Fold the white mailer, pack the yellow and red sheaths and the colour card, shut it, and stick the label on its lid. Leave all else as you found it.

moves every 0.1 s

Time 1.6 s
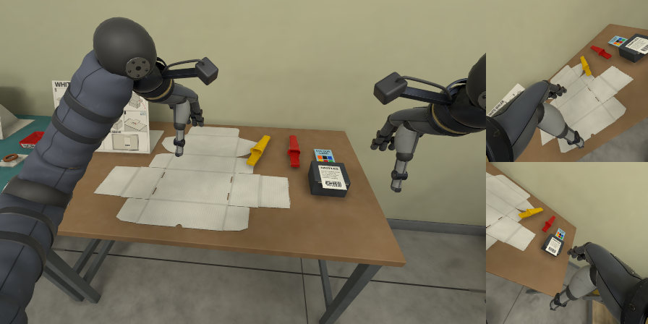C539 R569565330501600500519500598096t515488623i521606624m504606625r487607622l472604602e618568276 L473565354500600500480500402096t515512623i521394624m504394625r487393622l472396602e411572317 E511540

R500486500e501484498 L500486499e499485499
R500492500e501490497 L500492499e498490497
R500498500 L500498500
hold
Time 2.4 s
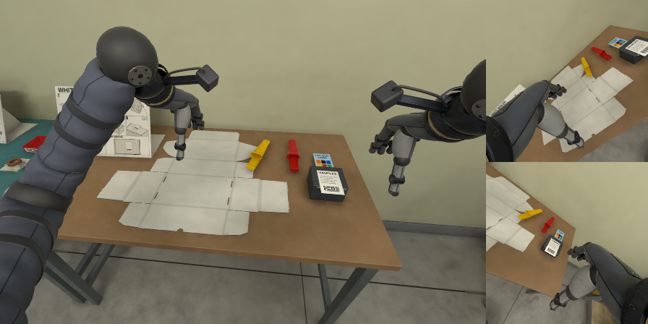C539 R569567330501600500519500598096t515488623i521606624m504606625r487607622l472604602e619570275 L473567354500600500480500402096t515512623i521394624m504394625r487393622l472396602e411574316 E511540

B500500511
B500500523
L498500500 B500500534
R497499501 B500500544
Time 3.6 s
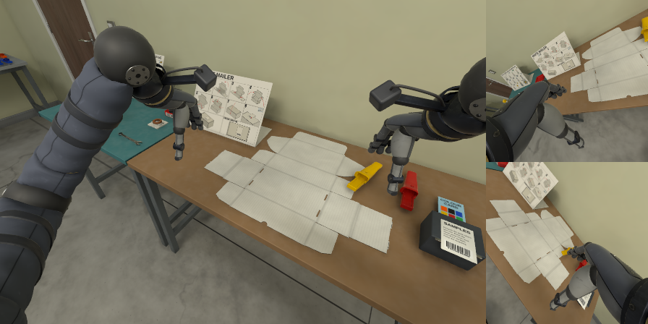C539 R569567330501600499519500598096t515488623i521606624m504606625r487607622l472604602e618569276 L472567354500600500480500402096t515512623i521394624m504394625r487393622l472396602e411574316 E511540

B500500573
B500500569
L501500500 B500500562
B500500555
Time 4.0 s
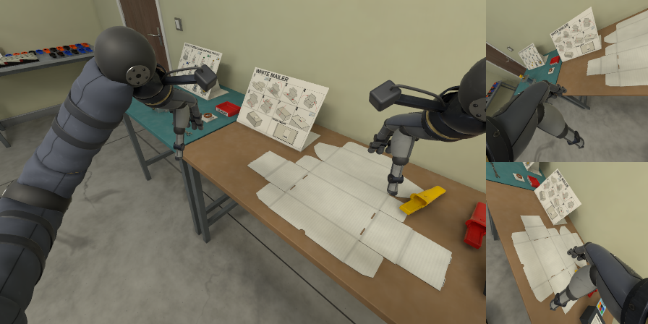C539 R569567330501600499519500598096t515488623i521606624m504606625r487607622l472604602e619569276 L472567354500600500480500402096t515512623i521394624m504394625r487393622l472396602e411574316 E511540

B500500546
B500500537
R501500499 B500500526
B500500516
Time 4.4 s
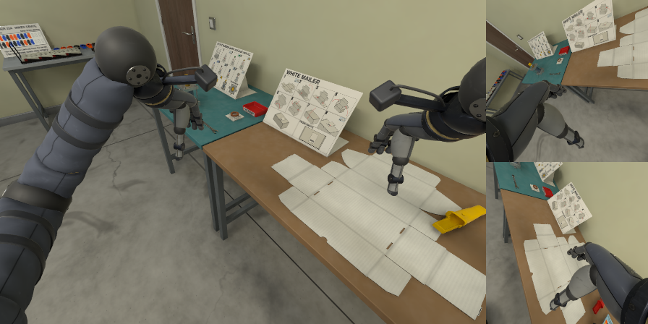C539 R569567330501600500519500598096t515488623i521606624m504606625r487607622l472604602e619569275 L472567354500600500480500402096t515512623i521394624m504394625r487393622l472396602e412574316 E511540

R502500499 L502500500 B501500506
B507500500
B516500499
R501501502 B527500499
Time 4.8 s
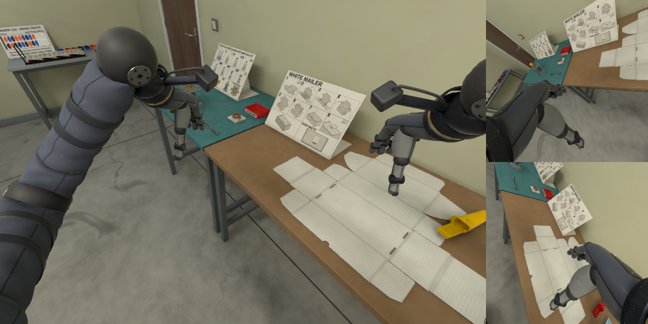C539 R569567330501600500519500598096t515488623i521606624m504606625r487607622l472604602e618570275 L472567354500600501480501402096t515512623i521394624m504394625r487393622l472396602e411574316 E511540

B537500499
B545500500
B552500500
B558500500
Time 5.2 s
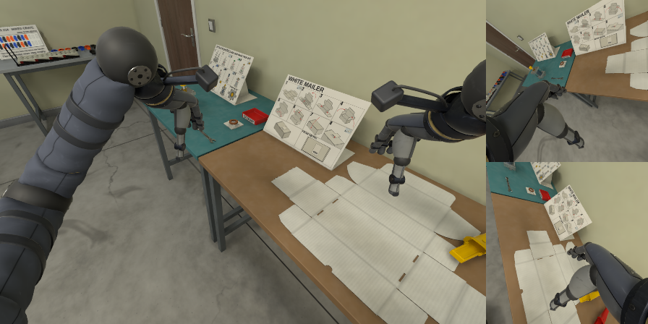C539 R569567330501600500519500598096t515488623i521606624m504606625r487607622l472604602e618570273 L472567354500600500480500402096t515512623i521394624m504394625r487393622l472396602e410574313 E511540

B562500500
B564500500
B566500500
B565500500
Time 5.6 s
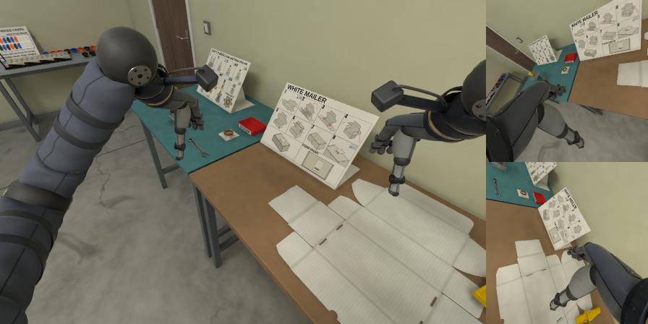C539 R569567330501600500519500598096t515488623i521606624m504606625r487607622l472604602e618569272 L472567354500600500480500402096t515512623i521394624m504394625r487393622l472396602e410574312 E511540

B562500500
B559500500
B553500500
B546500500
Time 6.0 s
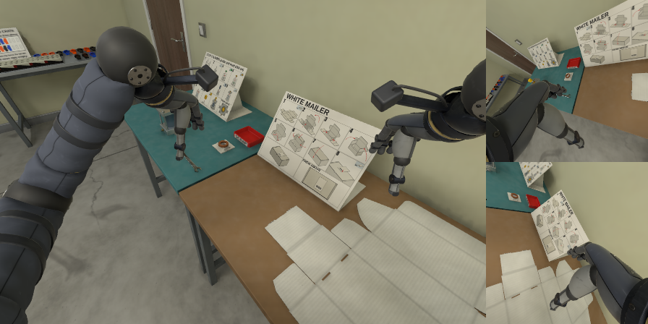C539 R569567329501600499519501598096t515488623i521606624m504606625r487607622l472604602e618569272 L472567354500600500480500402096t515512623i521394624m504394625r487393622l472396602e410574313 E511540

B538500500
L500498497 B529500500
B519500500
hold
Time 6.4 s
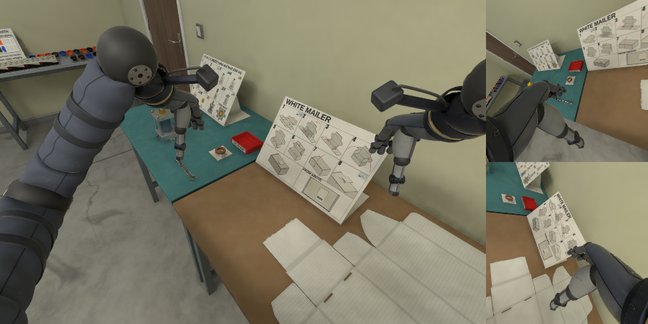C540 R569567329501600499519501598096t515488623i521606624m504606625r487607622l472604602e618569274 L473567354500600500480500402096t515512623i521394624m504394625r487393622l472396602e411574315 E511540

B501500495
B500500485
B500500473
B500500461
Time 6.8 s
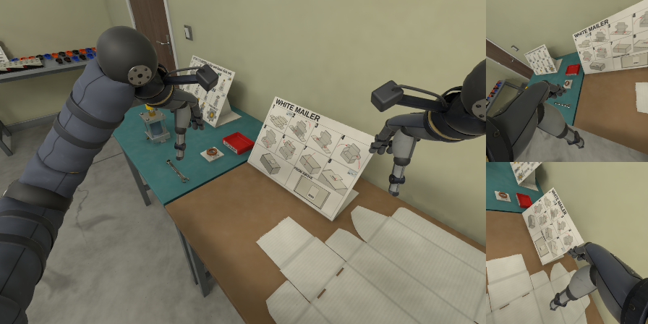C539 R569567330501600500519500598096t515488623i521606624m504606625r487607622l472604602e618569278 L473567354500600500480500402096t515512623i521394624m504394625r487393622l472396602e410574315 E511540

R503501501 L503501502 B500500451
B500500442
B499500435
L501499498 B500500429
